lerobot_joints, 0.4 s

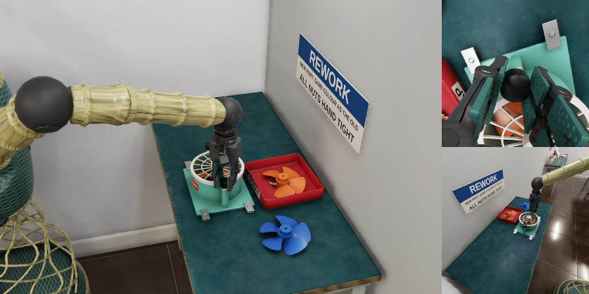R joints 151 42 14 96 -48 -66 -33, 732 -469 111, 0 0 -100, -75 66 0, 28. Torso joints 462. Camera 319 -1510 1025, 29 76 -58, 93 -36 0
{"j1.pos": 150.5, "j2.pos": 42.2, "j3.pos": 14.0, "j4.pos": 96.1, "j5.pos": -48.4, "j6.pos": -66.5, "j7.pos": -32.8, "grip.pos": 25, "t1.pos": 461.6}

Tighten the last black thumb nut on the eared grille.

{"j1.pos": 152.2, "j2.pos": 33.2, "j3.pos": 4.1, "j4.pos": 96.2, "j5.pos": -37.2, "j6.pos": -59.8, "j7.pos": 11.7, "grip.pos": 22, "t1.pos": 462.5}
